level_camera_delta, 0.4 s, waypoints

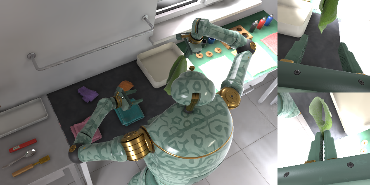R 321 1048 957, -10 99 6, -28 -9 96, 5. L 72 1267 829, 83 26 49, 51 -1 -86, 61. Base. Camera 1451, 5 83 56, 100 -6 0

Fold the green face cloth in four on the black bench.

R486464498508478504502 L512496504505503491500 B500500500
